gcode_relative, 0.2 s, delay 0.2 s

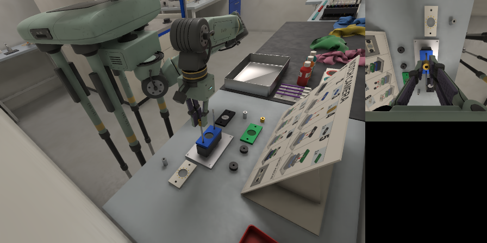R 511 -152 167, 0 0 -100, -99 14 0, 13. Base. Camera 722 -529 532, -46 62 -64, 86 48 -16

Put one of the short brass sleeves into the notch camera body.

G91 G1 X0.0 Y0.1 Z-3.3 A0.0 B0.0 C0.0 S9.4
